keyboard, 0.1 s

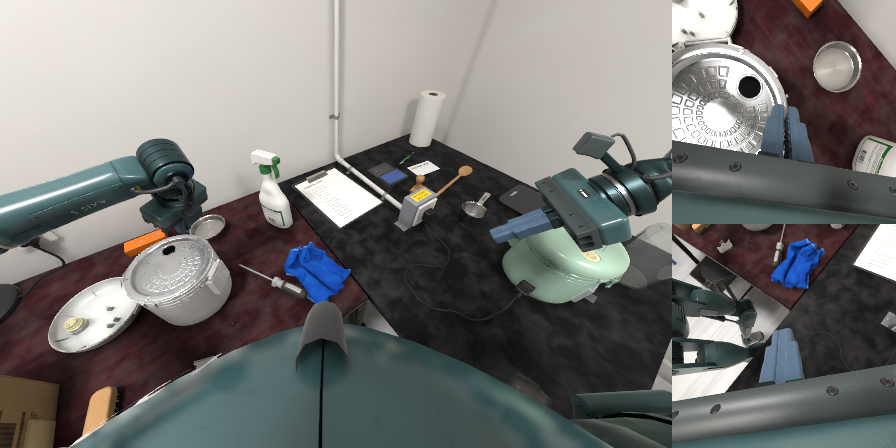R 274 285 239, -70 71 8, 13 1 99, 0. L -357 389 349, -40 90 16, 38 0 93, 4. Base. Head -2 47. Camera 581, 0 74 68, 100 0 0

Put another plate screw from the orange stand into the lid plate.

R> z3 L> a5 f3 w1
